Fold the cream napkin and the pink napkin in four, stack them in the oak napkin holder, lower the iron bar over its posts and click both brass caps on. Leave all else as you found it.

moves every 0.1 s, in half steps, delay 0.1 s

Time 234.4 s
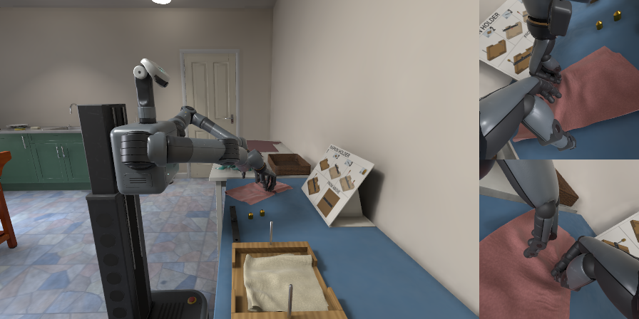C514 R538617551500600499581500558000t514543622i523546624m506550624r487548621e489542454 L516609573493600504417492556080t517501624i528406625m506405625r483405621e423518601

hold
hold
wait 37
R496492496502506500500 L528496501500506500500t500497500i500503500m500502500r500501500
R492482492502510500500t506518492i500494497m500497497r500505500 L558494505498512498500t500492500i499509500m500508500r501507500
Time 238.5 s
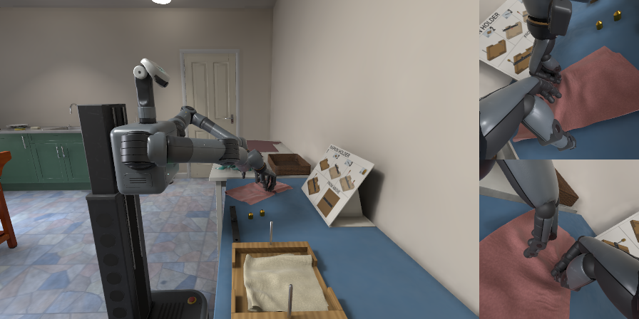C514 R538616551500600500581500558000t514543622i523546624m506550624r487548621e489542454 L516609573493600504417492556079t517501624i528406625m506405625r483405621e423518601

R491476490500514500500t504496500i501511502m500508501r499513501 L580492506498516498500t500488500i499513500m500512500r501511500
R489474485498516500500t502479502i502522501m500519501r498522500 L588492508498518498500t500488500i499513500m500512500r501511500
R483476481500520500500t501478502i502520501m500517501r498517500 L592492507496522496500t500489500i499512500m500512500r501511500
R479478479500522500500t501482502i501515500m500512500r499509499 L590492504496524496500t500489500i500505500m500511500r501511500
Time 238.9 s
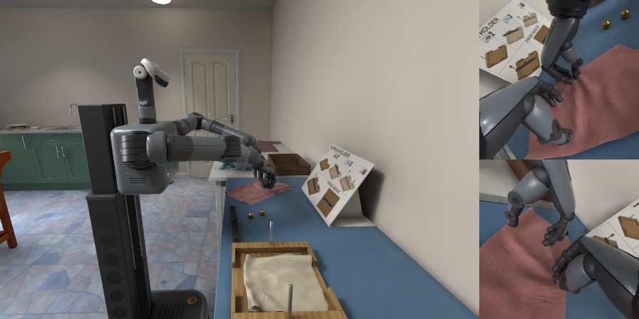C514 R535611549500600500587500549011t516534623i525560625m506562625r486564622e491539452 L534608575495600503425494566054t517489624i527420625m506418625r484416621e434528602

R477486477500528500500t501492500i501508499m500507499r499506500 L578494502498520496500t500491500i500505500m500505500r500505500
R477494473500534500500e502484494 L566498499500514496500t500498500i500504500m500504500r500506499
R475500473500536502500i500502500 L556500499500508496500t500498500m500502500
R473500473498536502500m500501500 L550500498500506498500t500495499i500503499m500503499r500503500e553516473
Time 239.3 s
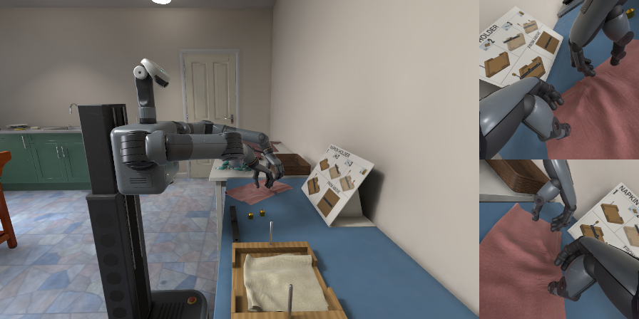C514 R531609543501600501596499528034t517521623i526572624m506572624r485572621e492536449 L550607574498600502435497576038t517481624i526426625m506426625r485425621e450538597

R473500471498536500500 L548500498500506498500t500499500i500501500m500501500
R472500469498534500500 L546500496500506498500t500496500i500503500m500502500
R472502467500534502500 L540502494500506498500t500501500i500499500m500500501
R472500465500536502500 L536502494500508498500t500501500i500499500
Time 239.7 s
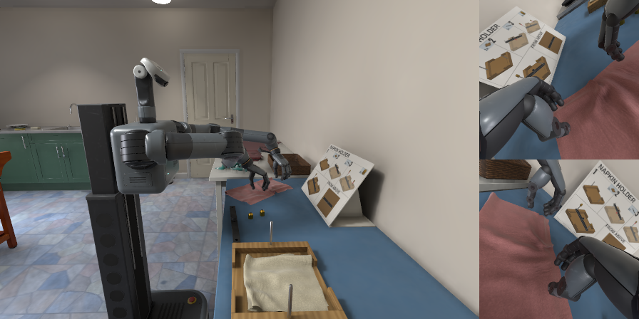C514 R525609537500600500600500502035t517521623i526572625m506573624r485573621e492535448 L560607574498600501438498579032t517478623i526429624m506428624r485427621e460542590

R470500462498536500500 L532504496500508498500m500499500
R470500462498536500500 L528504493500506498500
R468500462500536500500 L522506491500506500500
R468500462500534500500 L516506491500506500500
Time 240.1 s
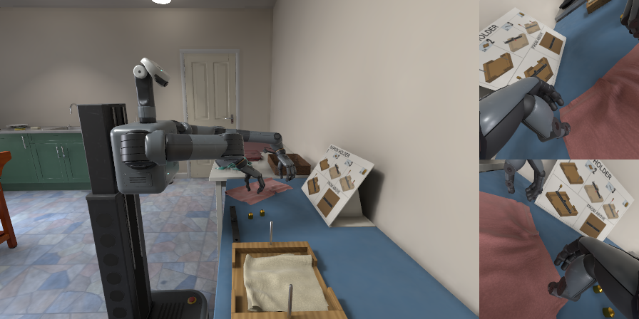C514 R518609529500600500597500475035t517521623i526572625m506573624r485573621e493537447 L567608572500600501443499582035t517479623i526428624m506427625r485427621e469545583

R472502467498528502500e502504496 L510506493498506498500
R479502475498522502500e500498498 L504504494e504502494
R489498487
R496498496500504500500
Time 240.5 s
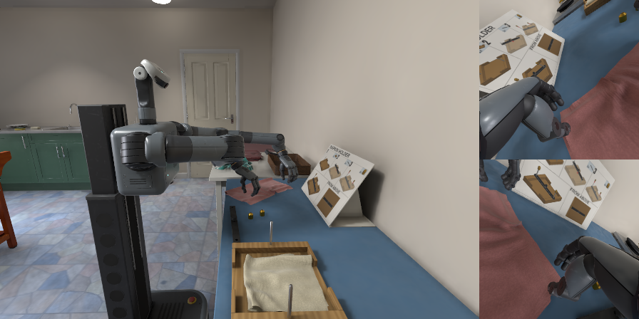C514 R513609523500600500590500457035t517521623i526572625m506573624r485573621e493538446 L569609571500600500446500584035t517479623i526428624m506427625r485427621e472547580

hold
hold
hold
L500500500
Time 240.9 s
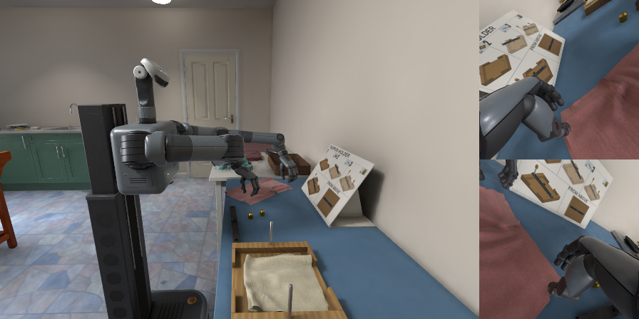C514 R513609523500600500590500457035t517521623i526572625m506573624r485573621e493537446 L569609571500600500446500584035t517479623i526428624m506427625r485427621e472546579

R500510500 L500510498
R500528498 L498530496
R500540498498500498500 L498540496
R500538500 L500538498498500498500
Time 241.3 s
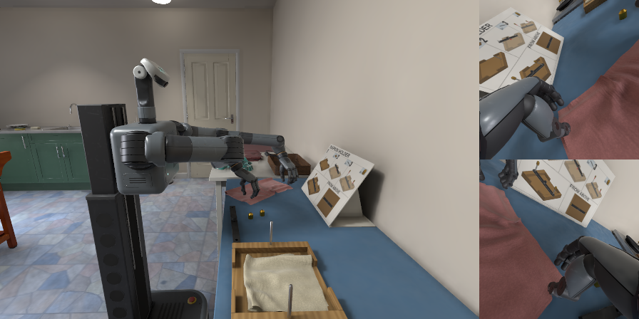C514 R513613522500600500590500457035t517521623i526572625m506573624r485573621e493539446 L569613570500600500446500584035t517479623i526428624m506427625r485427621e473547579

R500532502 L500532500
R500528500 L498528500
R500522498 L498522498
hold
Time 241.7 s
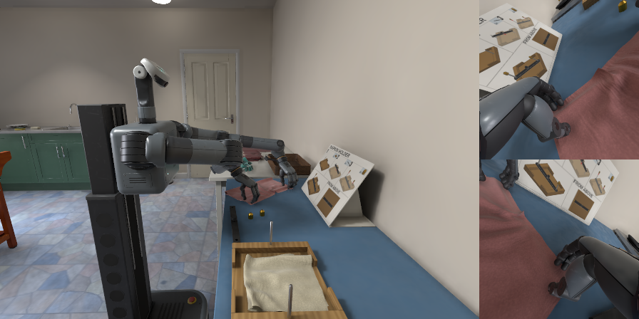C514 R513619523501600499590499457034t517521623i526572625m506573624r485573621e492543448 L569618570501600499445502584035t516479623i526428624m506427625r485427621e473551577

L500518500500502502500
R502514500 L502516502
Lt502500501
hold
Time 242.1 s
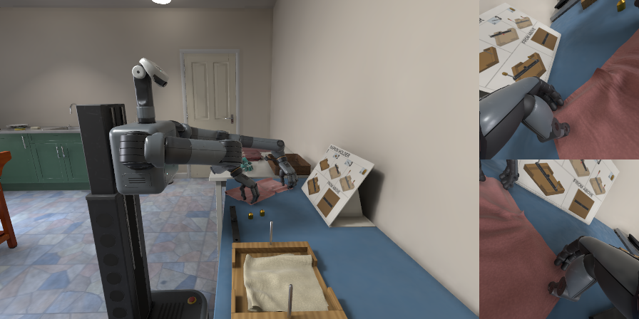C514 R513619523501600500590499457034t517522623i526572625m506573624r485573621e492543447 L568619570501600500446501584035t516479623i526428624m506427625r485427621e474551576

R500514500t500503501i499495500m500496501r501494500 L500516502t501496500i500504500m500505500r500505500
R498514502 L498516504t501495500
R496514502t500503501i499494500m500495500r501494500 L498516506m500505500r501506500
R496516502t500504500i499494500m500494500r501494499 L498516506t501496500i500504500m500505500r501506500
R496516502t500504500i499494500m500494500r501494500 L498516506t501496500i500504500m500505500r501506500
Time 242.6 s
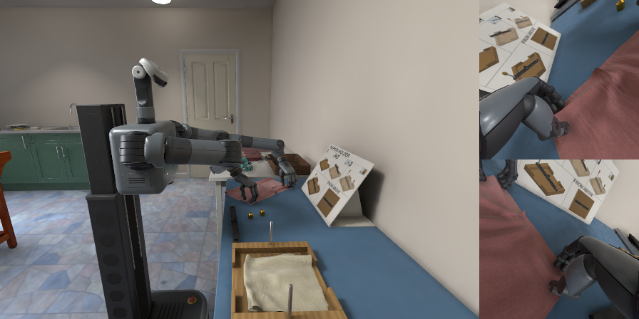C514 R512619523501600500590499457026t517525624i525567625m506569625r486567621e492543448 L568618571501600500446501584028t516476623i526431624m506432625r486432621e474551576

R496516502t500503500i499494500m500495500r501494500 L496516508i500504500m500505500r501506500
R496514502i499494500m500494500r500495500 L496516508t500497500i500504500m500505500r501506500
R496514502t500502501i499494500m500494500r501494500 L496516508t500497500i500504500m500505500r501506500
R494514502t500503501i499493500m500494500r501494500 L496516508i500504500m500505500r501506500
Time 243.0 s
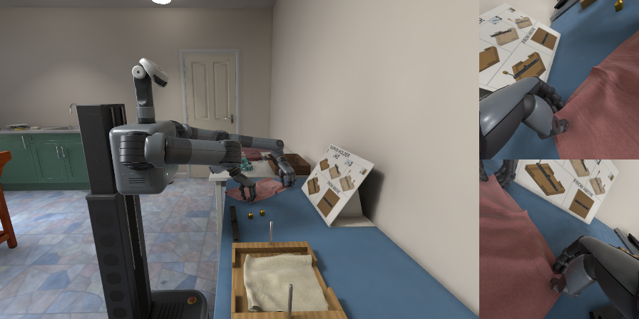C514 R511619524501600500590499457016t517529623i525561625m506563625r486561621e492543448 L568619572501600500446501584019t516472623i525435624m506437625r486439621e473551577

R494514502t500503500i499493499m500494499r501494500 L496516508t501498501i500504500m500505500r501506500
R494516502t500504500i499492499m500494500r501494500 L496516508t501498501i500504500m500505500r501506499
R494516502t500504500i499493499m500495500r501494500 L496516508t501498501i500504500m500505500r501506499
R494514502i499493499m500495500r500495499 L496516508t500497501i500504500m500505500r500505500
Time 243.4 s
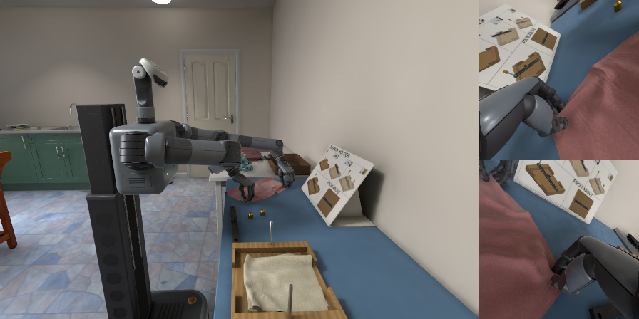C514 R510619524502600500590498457003t517534623i524554625m506555625r487553621e491544449 L567619573501600499446501584008t516467623i525440625m506444625r487447621e473551578

R494516504t499504500m500499499 Lt500497501i500505500m500506500
Rt500511497i499491497m500496498 Lt500496500i500505500m500506499r500502500
Rt502523491i499484493m500492496 L498518508t500494500i500505500m500501499
R498516502t504531485i498478490m500489495 Lt501497500i499506500
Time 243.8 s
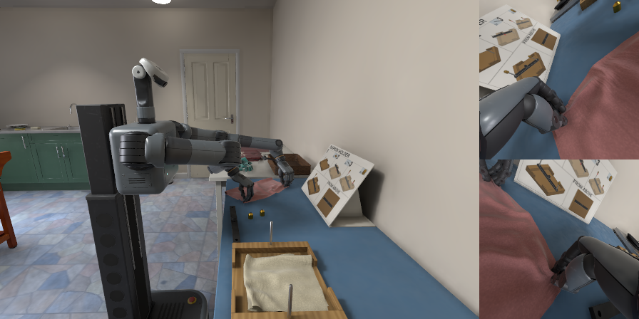C514 R509619524502600500590498456000t517536624i524552625m506553625r487548621e491544449 L567618573502600499446501584003t516465624i524445625m506447626r487452621e472551578

Li499507499
Lt501490497i499507497m500506498
Ri498479490m500489495 Lt502478491i499513494m500510496
Lt504467485i499518491m500513494
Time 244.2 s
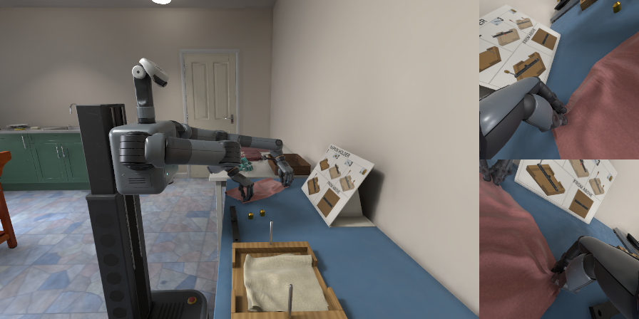C514 R509619525502600500590498457000t517538623i524551625m506552624r487548621e491544450 L566618573501600499446502584001t517464625i524447626m506446626r487452621e472551578

R500514500t504530486 L500518504t505465483i498521490m500514493
hold
hold
R500494500500500504500e502490500 L498496502
R498472502e504478496 L498476504502500502500
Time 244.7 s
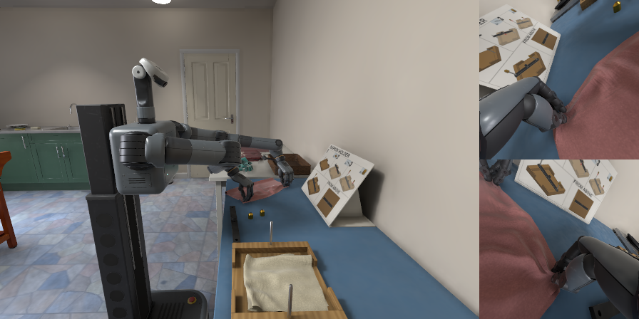C514 R509619525502600499590498457000t517538623i524551625m506552625r487548621e491544450 L566618574501600499446502584000t517461624i524446625m506447625r487452621e472551578

R492454506 L502456508m500512494
R482448507 L500446510
R473456511 L499452514
R473468515 L501468518
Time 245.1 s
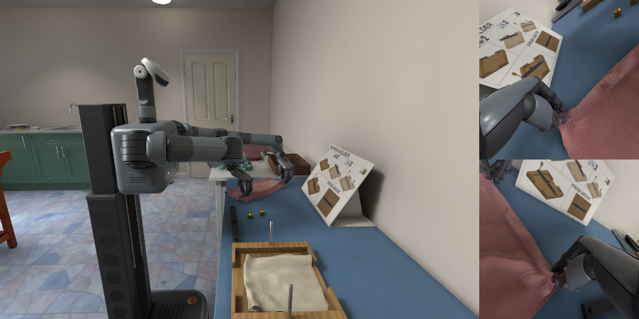C514 R507611526500600500590500457000t517538623i524551625m506552625r487548621e492539449 L566611575501600500446500584000t517461624i524446625m506447626r487452621e470547581

R483484511 L501486512500500502500
hold
L500500500
hold
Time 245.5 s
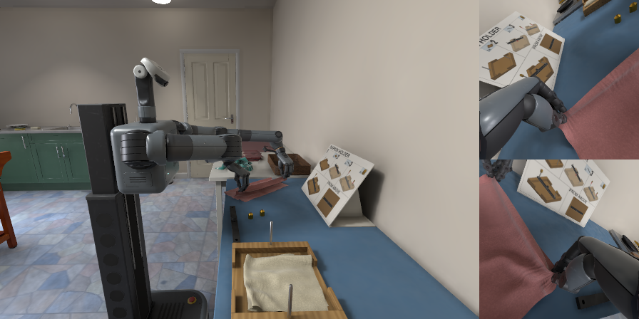C514 R504606528500600499590500457000t517538623i524551625m506552625r487548621e491538451 L566607578500600500446500584000t517461624i524446625m506447626r487452621e471545581

hold
hold
hold
hold
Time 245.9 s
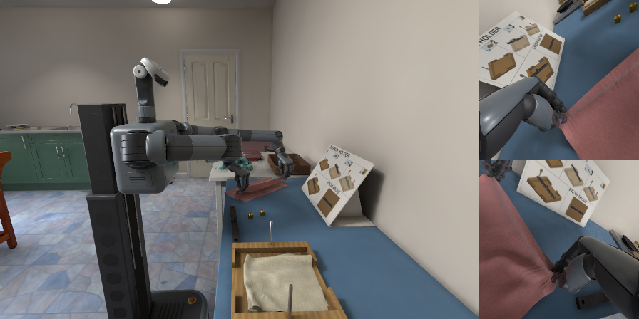C514 R504606528500600499590500457000t517538623i524551625m506552625r487548621e491538451 L566607578500600500446500584000t517461624i524446625m506447626r487452621e471545581

R500502500
hold
hold
hold
R487474511506498504500 L489474513
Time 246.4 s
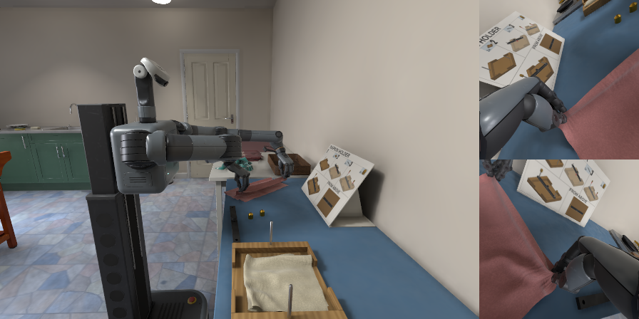C514 R504607528500600499590500457000t517538623i524551625m506552625r487548621e491538451 L566607578500600500446500584000t517461624i524446625m506447626r487452621e471545581

R477448525510496506500e502462506 L479448527502500500500
R466434536512496509500e495446516 L466432542504500502500e466462534
R458434546512494509500i498478489e491464518 L460434548e468460530
R455440552513492511500e491490518 L457438556504500502500
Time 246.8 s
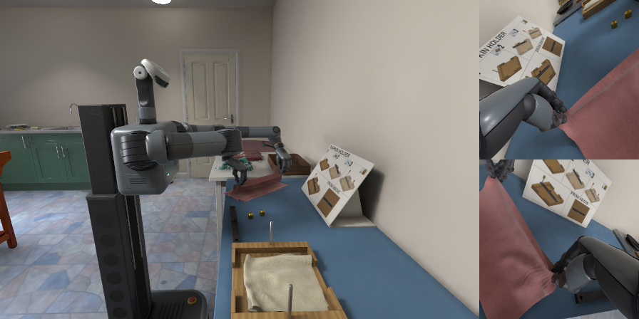C514 R501600531497600504591504458000t517538623i524551625m506552625r487548621e491532452 L564600581500600501446499584000t517461624i524446625m506447626r487452621e467541586

R455450556515490511500e491502518 L453450558504500504500
R453458560517488511500 L451458562504500504500
R449468560517486511500m500488494 L449468564506500504500
R453488554514490509500 L453486558506500506500
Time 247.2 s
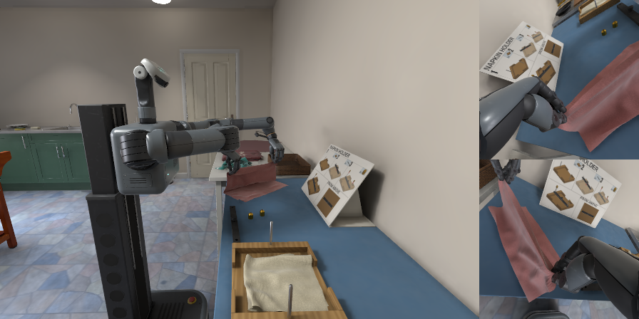C514 R490587545488598516593517467000t517538623i524551625m506552625r487548621e488531457 L553587595497600504446495584000t517461624i524446625m506447626r487452621e459535592

R462506546510494506500 L464504548506500506500
R472522537 L472522537506500504500
R479528527504500502500e485522523 L479528529506500504500
R485520513e491522512 L487518515e494502502
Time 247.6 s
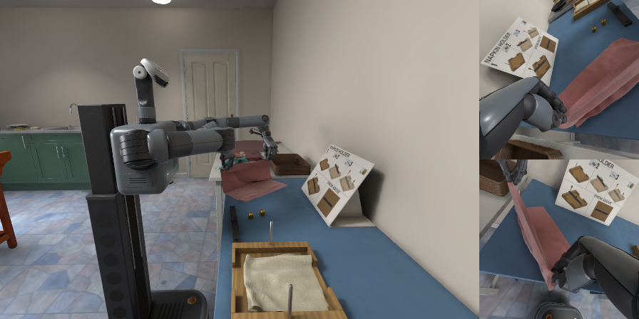C514 R481587556482596522593523473000t516538623i524551625m506553626r487548621e485533463 L544587606494599508446490584000t517461624i524446625m506447626r487452621e454533594

Le498494500
R500500498 L500498500
hold
R500500500
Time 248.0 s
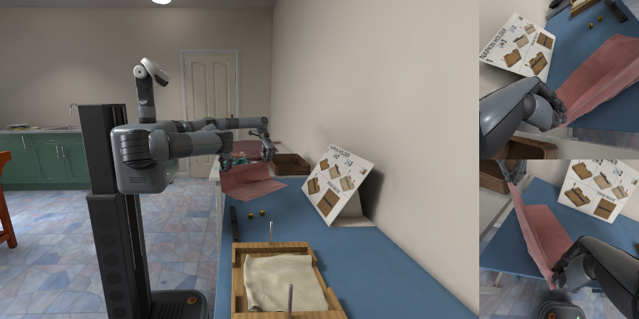C514 R479589558482596523593524473000t516538623i524551625m506553626r487548621e484535464 L542589608493599510446488584000t517461624i524446625m506447626r487452621e454534595

hold
hold
hold
hold
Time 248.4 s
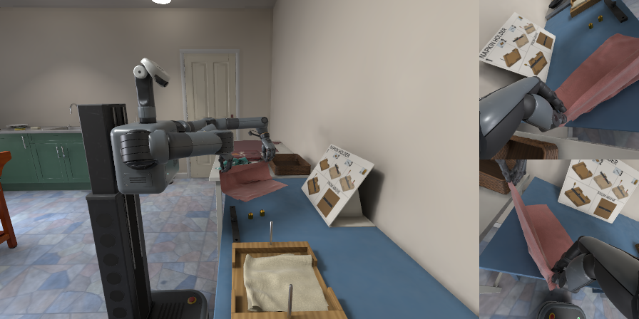C514 R479589558482596523593524473000t516538623i524551625m506553626r487548621e484535464 L543589608492599510446488584000t517461624i524446625m506447626r487452621e454534595

hold
hold
hold
hold
R500494498 L489486511500494498500
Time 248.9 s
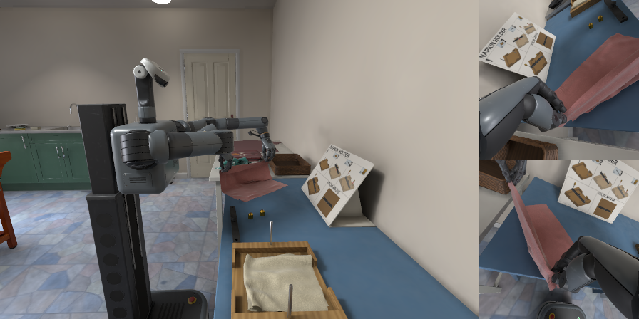C514 R479589558482596523593524473000t516538623i524551625m506553626r487548621e484535464 L543589608492599510446488584000t517461624i524446625m506447626r487452621e454534595

R502490498e502484496 L479474523500488498500
R502492498e504476498 L470476533502484498500
R500496498e502480498 L468490534504482500500
R504498498e502480496 L468506534504484502500
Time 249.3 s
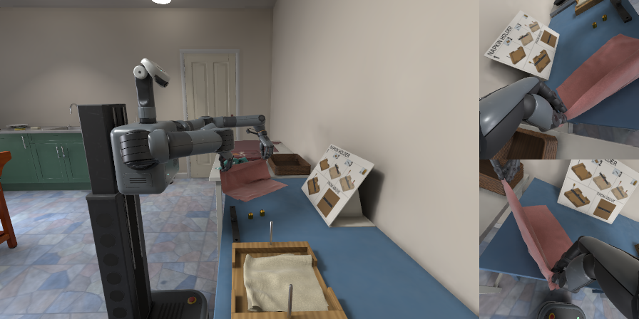C514 R480588557482596523593524473000t517538623i524551625m506553626r487548621e484533464 L539586612493599510440488579000t517461624i524446625m506447626r487452621e449531597

Re500478498 L475518527504486502500
R504504498 L492530510
R500504498e500486498 L506534492502502500500
R500502498e500486498 L508522490
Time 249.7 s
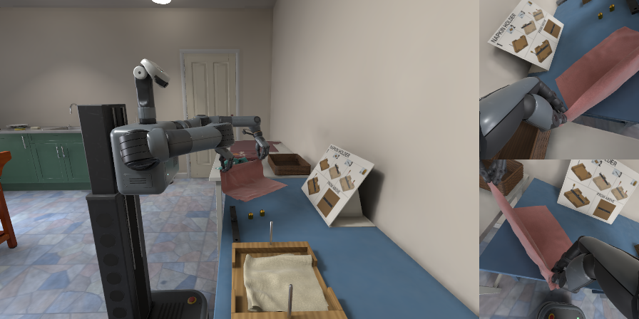C514 R480588557482596523593524473000t517538623i524551625m506553626r487548621e484529464 L534589618491599511433485573000t517461624i524446625m506447626r487452621e443531599

L504508494
hold
L500498500
hold
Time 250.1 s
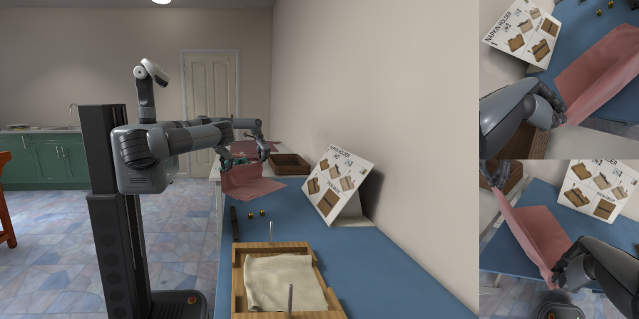C514 R480589557482596523593524473000t517538623i524551625m506553626r487548621e484527464 L535592616491599512434485574000t517461624i524446625m506447626r487452621e445532599

hold
hold
hold
R500494496498502500500 L511484489496504498500
R502490494496504500500 L525470475494510498500
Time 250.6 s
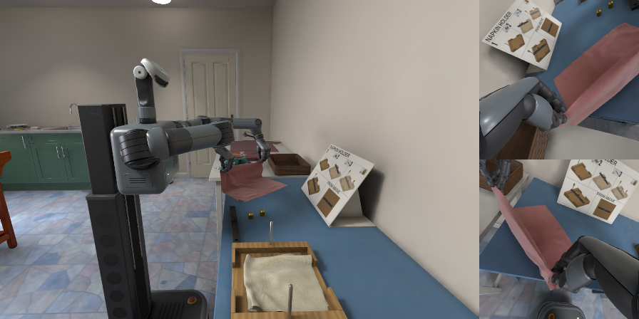C514 R480588557482596523593524473000t516538623i524551625m506553626r487548621e484527464 L535592616491599512435485574000t517461624i524446625m506447626r487452621e445532599

R509490488494506498500 L536472462492512496500
R515494479490506496500 L540484454490510494500
R530502461486504491500e502468492 L543498448488506491500
R541510448485500487500e505444480 L545508444487502489500
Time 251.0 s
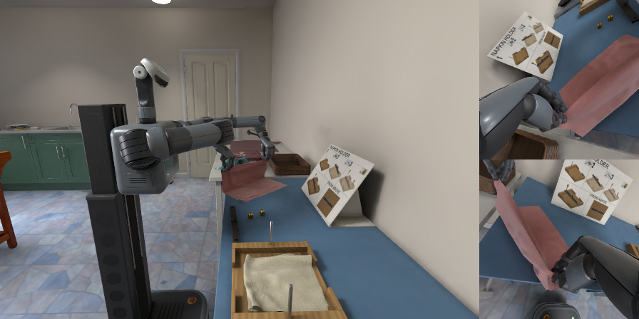C514 R483587553485597518593520468000t517538623i524551625m506552626r487548621e483526464 L543587608496600506440493580000t517461624i524446625m506447626r487452621e450533597

R547518440485500485500e503446482 L545518444485500487500
R547526440483500487500e505470482 L545526444485500487500e518518491
R545538444481500487500 L543538448485500487500e517520489
R541548450481500485500 L540548452485500487500
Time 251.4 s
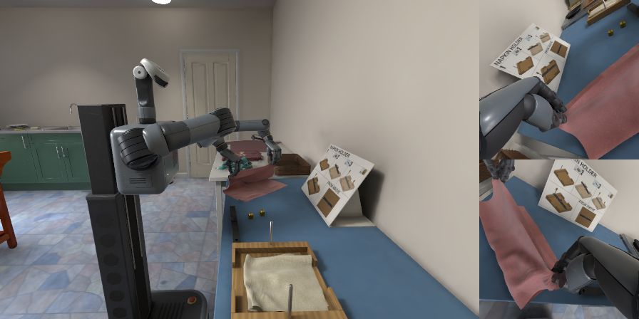C514 R493592541495600506594507466000t517538623i524551625m506552626r487548621e485517460 L553591595504600495440507580000t517461624i524446625m506447626r487452621e455537594

R534554458483500485500 L534558460485500487500
R530554463483500485500e502530510 L530554463485500485500
R526552469481500485500e506550504 L524554469485500485500
R519550475483500485500e506566504 L519552473485500487500
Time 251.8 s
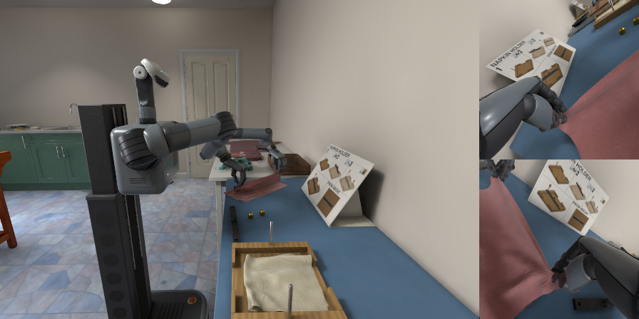C514 R501603531506600492594492466000t517538623i524551625m506552626r487548621e485520460 L560603586514598483442522578000t517461624i524446625m506447626r487452621e459544591

R511548485487500487500e502566506 L513548483487500489500
R504544492490500492500e496556510 L504542494490498492500
R496536502e494542510 L498534504496500496500
R490530509e494542506 L492530510502500500500
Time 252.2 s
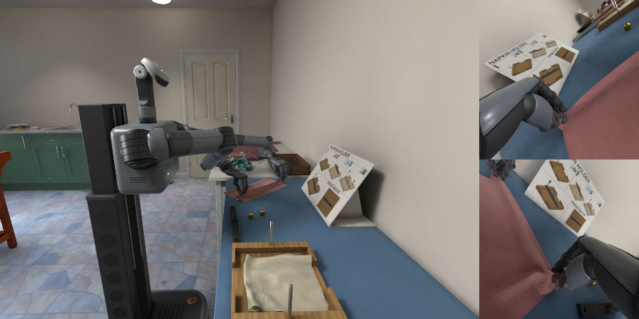C514 R503613528513598483593482468000t516538623i524550625m506552625r487548621e486533461 L563613583520595475443532576000t517461624i524446625m506448626r487452621e462551588

R487522515502500500500e492538508 L487520515504500502500
R487516515504502502500e492528508 L485514517
R494508506 L494508506502500502500
R504504492 L504506492
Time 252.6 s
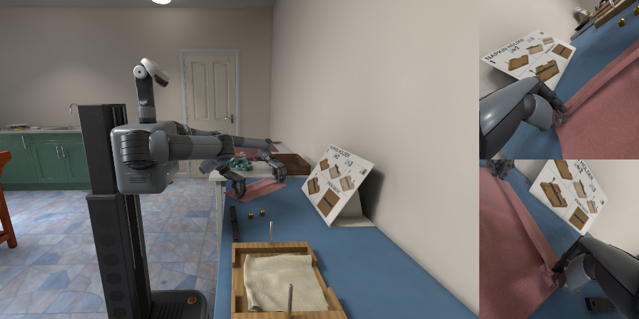C514 R501617531512598484593483467000t516538623i524550625m506552626r487548621e484541463 L560617586519595476443530576000t517462624i524446625m506448626r487452621e462553587

R513502485 L513502485
R513504483 L515504483
R513502483 L515504483
R511502485 L513502485
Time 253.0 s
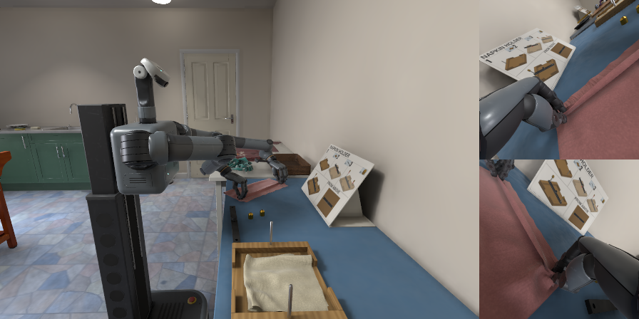C514 R503618528512598485593483467000t516538623i524550625m506552626r487548621e485541461 L563618583519596477443530576000t517462624i524446625m506448625r487452621e464554586

R506502490
hold
hold
hold
R500502500504502504500 L502504500508500506500
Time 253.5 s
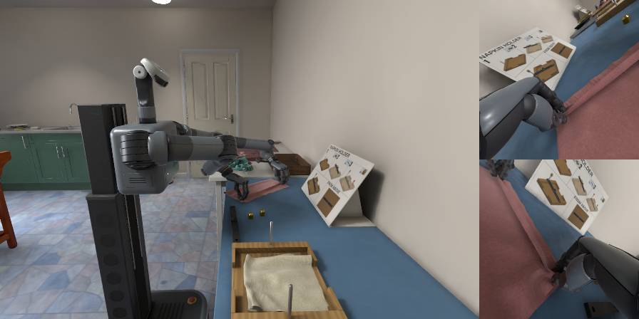C514 R504618527512598485593483467000t516538623i524550625m506552625r487548621e487541459 L564618581519596477443530577000t517461624i524446625m506448625r487452621e465554584

R502504498510502508500 L502506498515500513500
R502506496515504511500 L504508494523500517500
R502508498517506513500 L504510496525500519500
R502508498515504511500 L502510498523500519500
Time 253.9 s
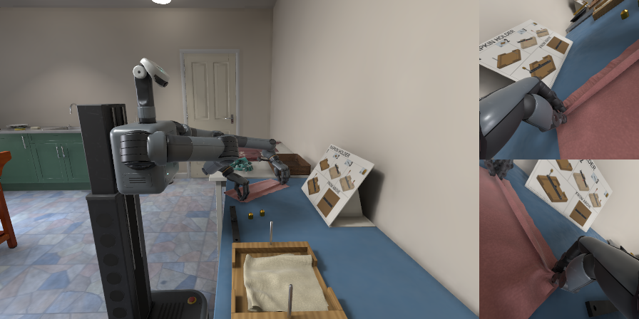C514 R504618526508599491593490464000t516538623i524551625m506552626r487548621e489541455 L564618581511598486441518579000t517461624i524446625m506448625r487452621e466552584

R502508500512504509500 L502512498517500515500
R500508500506502506500 L500512500510500508500
hold
R500510504 L498512504
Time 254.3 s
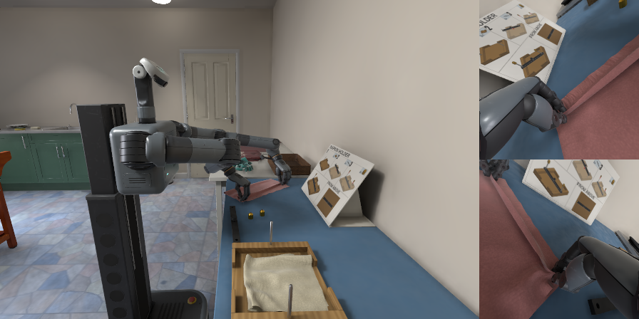C514 R505619526501600499592498461000t516538623i524551625m506552625r487548621e491542451 L564618581502600499440502580000t517462624i524446625m506448625r487452621e469549582

hold
Rt505530485
Rt504530486i498479490m500489494r500500501 L500512502t504468484i498519491
R500508500t503516493i499492496m500500498r499509502 L500512500t502481492i499508496m500500498r499491502
Rt500489501i502518502m500515500r498521502 L502512498t500510500i502484501m500485500r498476502
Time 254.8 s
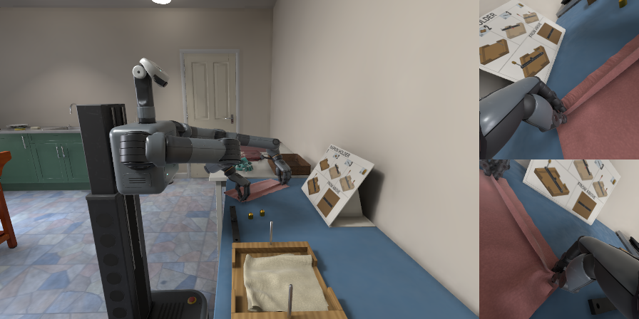C514 R505619526501600499592499461000t516538623i524551625m506552625r487548621e491542451 L564618581502600499440502580000t517462624i524446625m506448625r487452621e469549582

R502508500t500469501i503535501m500534501r497536500 L504512498t499531501i503473501m500467500r497465501
R504504500t500465501i503534499m500531500r497530499 L504510494t500536500i503468499m500469500r498475499
R506478498t500472499i503531497m500525498r498518498 L504510492i503470498m500474499
R506452498500498500500t501482498i502521496m500517497r499507499e506470492 L504510494t500520497i502478496m500486498r499492498
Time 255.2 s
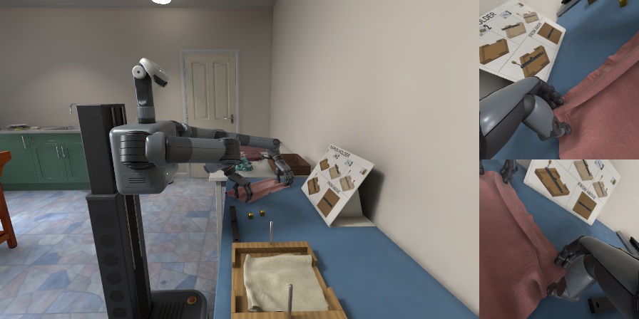C514 R504618526501600499592499462053t517511624i527581626m506582625r484583622e491542451 L565618580502600499440502580050t517485624i527420625m506418625r484419622e470549582

R508448504502486500500t500497499i501506499m500506499 L504510496500500502500t500514498i501492499m500496500
R510464508502470500500t500502500i500498501m500499501 L502504496i500502501m500502500
R517480513502462500500t500505501i499494502m500495502 L502478496i499507502m500504501
R525484519500462500500m500496501 L502452496498498500500t501501500
